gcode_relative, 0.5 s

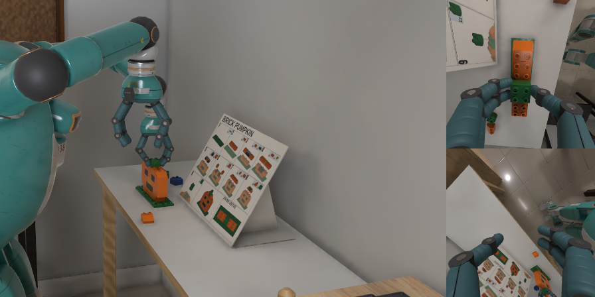R 336 -307 325, 1 1 -100, -92 39 0, 56, tips 0 -37 146, 12 36 147, -12 36 147. L 417 218 118, 2 0 -100, -97 -23 -2, 25, tips 0 21 144, 12 -21 145, -12 -21 146. Base. Camera 234 -1679 681, 20 94 -26, 98 -19 4

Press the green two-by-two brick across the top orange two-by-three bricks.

T2 G91 G1 X0.3 Y0.5 Z12.5 A0.0 B0.0 C0.0 S33.6
T2 M100 (thumb) 0.0 32.4 12.6
T2 M100 (index) 0.0 -26.4 7.7
T2 M100 (middle) 0.0 -26.3 7.8
